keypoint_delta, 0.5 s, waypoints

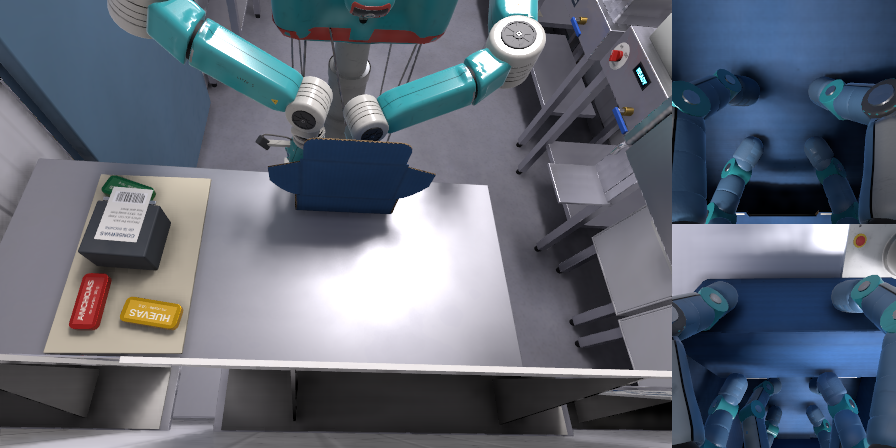R -4 693 462, 0 100 0, 72 0 70, 71, tips 0 -43 123, 44 0 123, 0 41 122, -45 0 124. L 96 733 472, -1 100 0, 70 0 -71, 44, tips 0 28 123, 28 0 123, 0 -28 123, -28 0 123. Base. Camera 1649, 7 89 45, 100 -8 0

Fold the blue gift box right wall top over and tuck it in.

R494510512511493472505504465t500501500i498500501m500497501r509500500 L501505500502501498496500504t500500500i502500501m500500500r499500500 B500500500
